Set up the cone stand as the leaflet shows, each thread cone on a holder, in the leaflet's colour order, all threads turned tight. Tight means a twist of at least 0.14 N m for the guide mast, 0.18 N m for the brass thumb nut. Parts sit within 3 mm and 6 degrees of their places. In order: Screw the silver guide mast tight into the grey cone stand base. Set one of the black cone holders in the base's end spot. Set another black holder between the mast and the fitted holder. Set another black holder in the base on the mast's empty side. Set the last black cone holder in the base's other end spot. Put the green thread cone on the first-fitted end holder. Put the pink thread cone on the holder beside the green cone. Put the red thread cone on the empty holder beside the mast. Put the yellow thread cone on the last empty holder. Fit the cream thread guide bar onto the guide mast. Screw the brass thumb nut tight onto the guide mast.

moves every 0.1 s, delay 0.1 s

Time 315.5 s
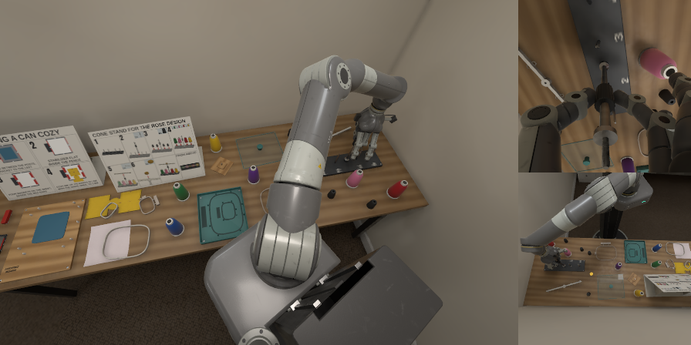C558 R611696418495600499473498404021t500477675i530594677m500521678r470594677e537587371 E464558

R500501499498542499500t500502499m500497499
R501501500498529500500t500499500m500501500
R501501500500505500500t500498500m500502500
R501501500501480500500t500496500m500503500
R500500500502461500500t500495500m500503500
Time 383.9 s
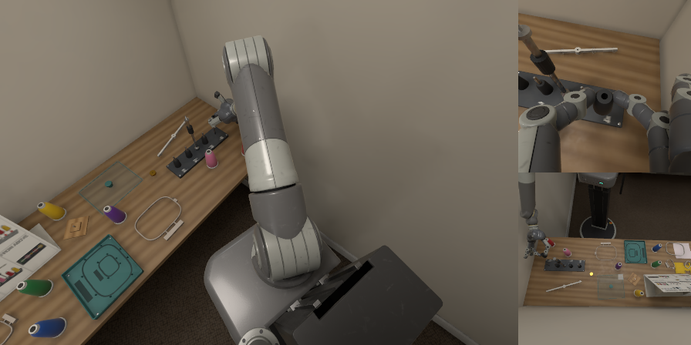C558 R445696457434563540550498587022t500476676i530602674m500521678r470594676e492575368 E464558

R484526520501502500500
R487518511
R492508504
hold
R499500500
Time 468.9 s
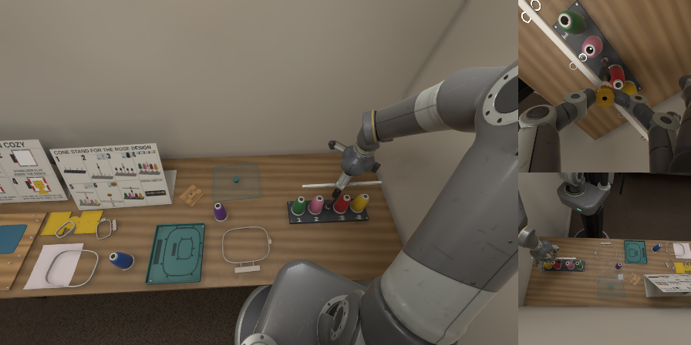C557 R577673356500600500578500562023t500476675i530604671m500522678r470604673e568531291 E526557

R500500500500511500500t500498500m500502500r500503498
R501500499500487500500t500497500m500503500
R500500499500467500500t500497500i500502499m500503500e513501497
R500500500500454500500t500494500i500507496m500505500r500508494
R501500500500449500500i500509494r500515490
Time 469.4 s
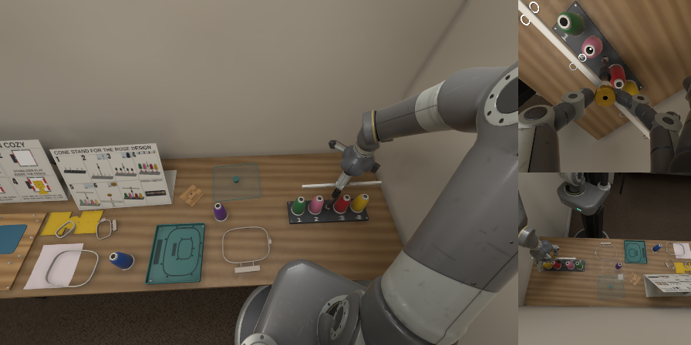C557 R576673356500600500549500587031t500472675i530610668m500527678r470603673e571531290 E526557

R500500500500449500500i500510493m500503500r500513491
R500500500500449500500i500510493m500502500r500517487
R501500500500449500500t500501500i500509493m500499500r500513489
R501500500500449500500t500504500m500495500
R500500500500450500500i500502498m500495500
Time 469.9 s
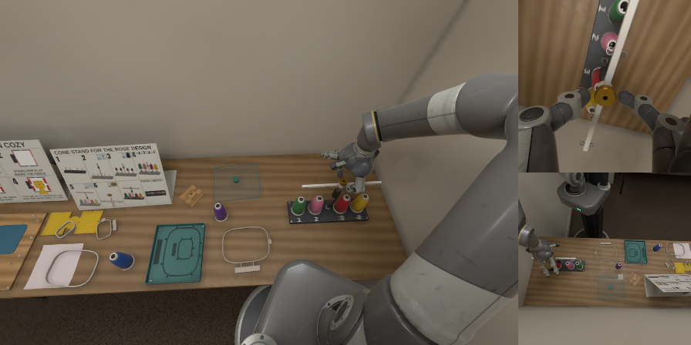C557 R577673356500600500453500588036t500469675i530624658m500528678r470621661e579533288 E526557

R500500500500457500500t500504500m500495500
R500500500500466500500t500504500m500496500
R500500500500480500500t500501501m500499500
R501500499500493500500t500506498i500497502m500488496r500502498
Rt500515494i500493506m500474489r500499501
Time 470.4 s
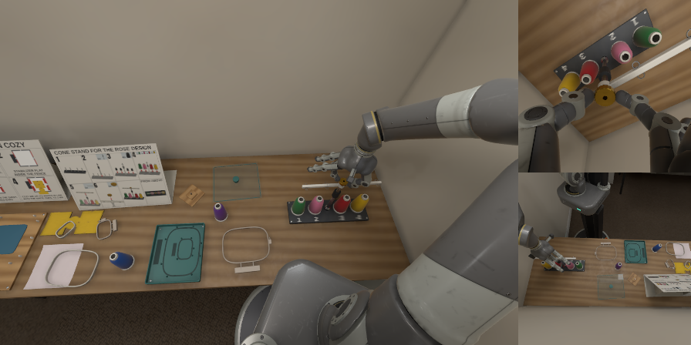C557 R577673356500600501414500551028t500474676i530624657m500525678r470620661e584534286 E526557

R500500500t500522491i500493506m500464483r500495504
Rt500518493i500492506m500468486r500493505
R500499499500509500500t500519493i500492506m500468486r500492506
R500499499500522500500t500518493i500492506m500469486r500492506
R500499499499535500500i500492505m500470487r500492505
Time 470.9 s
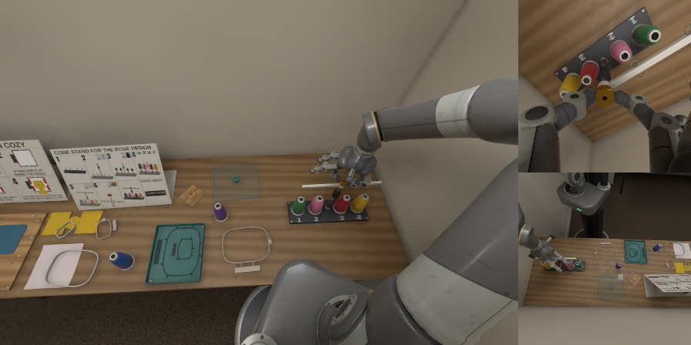C557 R577673356500600501423499564024t500476675i530613666m500522677r470612668e582534287 E526557

R500499499499545500500i500492505r500495503
R500499499500551500500t500517494i500492505m500471488r500498501e488497502
R500499499500552500500i500492505r500496502
R500499499500551500500i500492504
R500499500500552500500t500516494i500494503m500471488r500495503
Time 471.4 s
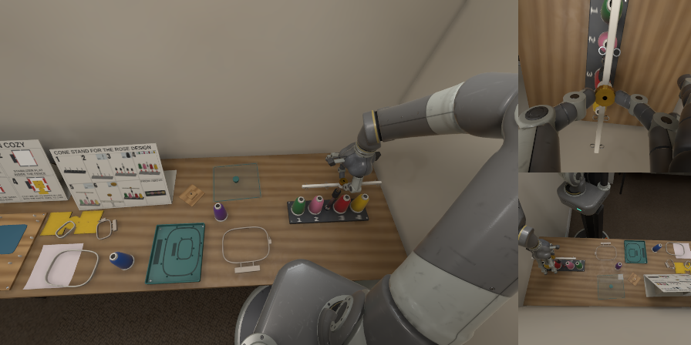C557 R577673356500600500508500600024t500476675i530601674m500523677r470604672e575532289 E526557

R500499500500551500500i500496502m500472488r500496502
R500499500500550500500t500514495i500497501m500475490
R500499500500544500500t500507498i500499500m500488496r500499500
R499499500500534500500t500499500i500502499m500501500r500503499
R500499500500512500500t500498500m500502500
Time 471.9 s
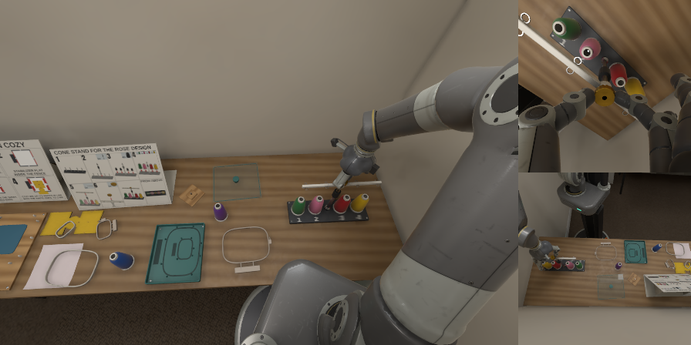C557 R576673356500600500583500556027t500474675i530597675m500524678r470602673e567531291 E526557

R500500500500486500500t500497500m500503500r500502499
R500500500500466500500t500496500m500503500
R500500499500454500500m500503500
R501500499500449500500t500497500i500510494m500503500r500509494
R501500500500448500500t500498500i500516490m500503500r500514491
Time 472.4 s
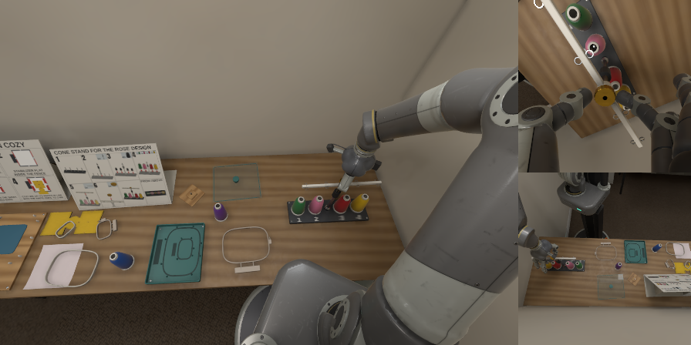C557 R577673356500600500530500595034t500470675i530600674m500528678r470604672e572531289 E526557

R500500500500448500500t500498500i500519488r500515490e518503496
R500500500500448500500t500500501i500518487m500499500r500515488
R501500500500449500500t500504500m500495500
R500500500500449500500
R500500500500456500500t500505500m500495500
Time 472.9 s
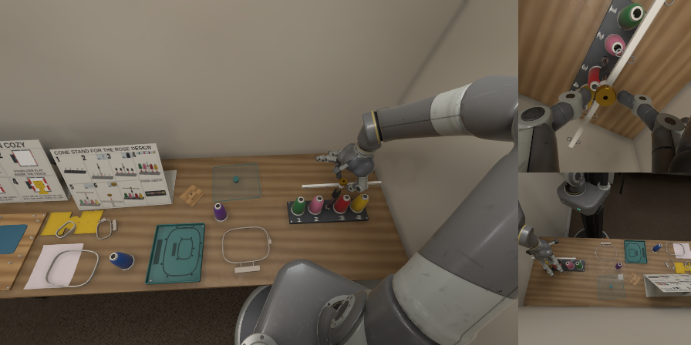C557 R577673356500600500435500576032t500471676i530623658m500526678r470620661e581533287 E526557

R500500500500466500500t500504500m500496500
R500500500500488500500t500503499i500499500m500493498r500504496
R500500500500514500500t500511496i500494505m500482493r500502499
R500500500500534500500t500518493i500492506m500470487r500498502
R501500500500546500500t500515494i500492506m500474489r500494504
